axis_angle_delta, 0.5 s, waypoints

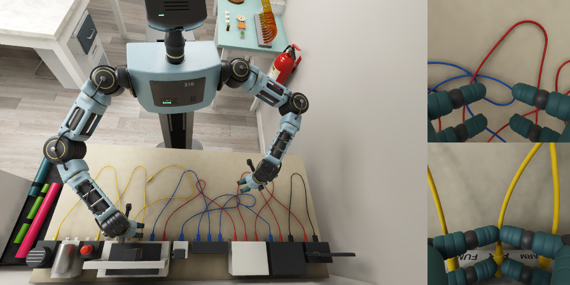R 532 -274 26, 7 -2 -100, 22 98 0, 0, tips 19 -6 109, 19 8 109, -19 9 107, -19 -9 107. L 451 278 101, 0 0 -100, -13 99 0, 22, tips 19 19 109, 19 -19 109, -19 -19 109, -19 19 109. Base. Camera 623 -53 984, -42 21 -88, 21 97 13

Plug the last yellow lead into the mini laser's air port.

right position: 0.0 0.0 -0.2; rotation: 0.54 0.84 0.00 0.5; gripper: 1.4; thumb: 0.0 -0.9 0.0; index: 0.0 0.7 0.0; middle: 0.0 0.6 0.2; ring: 0.0 -0.6 0.2
left position: 0.0 0.0 0.0; gripper: 2.2; thumb: 0.0 -0.1 0.0; index: 0.0 0.0 0.0; middle: 0.0 0.0 0.0; ring: 0.0 0.0 0.0
base: 0.0 0.0 0.0
